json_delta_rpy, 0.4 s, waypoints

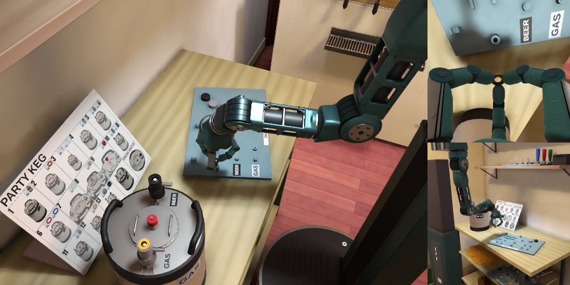R 449 5 901, 1 -1 -100, -85 52 -1, 15, tips 0 -17 136, 13 8 137, -13 8 137. Base. Camera 321 665 1705, 14 -67 -73, -98 -20 0

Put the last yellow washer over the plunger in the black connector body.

{"arm": {"position": {"x": 49.3, "y": 85.8, "z": 107.0}, "rotation": {"roll": 0.1, "pitch": 0.4, "yaw": 14.5}, "grip": 0.00, "thumb": {"thumb_x": 0.0, "thumb_y": 2.5, "thumb_z": -1.7}, "index": {"index_x": -4.9, "index_y": -2.9, "index_z": -3.2}, "middle": {"middle_x": 4.9, "middle_y": -2.9, "middle_z": -3.2}}, "base": {"forward": 0.1, "left": 0.0, "turn_left": 0.0}}
